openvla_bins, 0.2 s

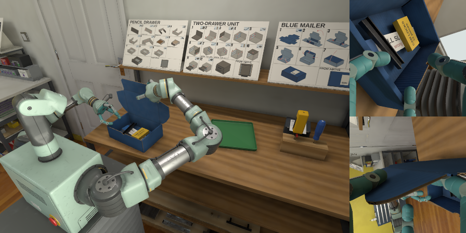R -150 -116 1072, -51 2 86, -8 99 -7, 62, tips 0 -40 147, 31 21 147, -34 20 147. L -345 10 1191, 81 58 -13, 36 -65 -67, 59, tips 0 39 146, 34 -16 146, -33 -15 146. Base. Camera 738, -4 -84 -53

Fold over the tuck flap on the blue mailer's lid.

127 132 128 142 132 120 111 128 128 128 129 127 128 128 128 128 128 128 128 128 128 128 124 128 128 128 128 126 128 128 127 128 128 128 128
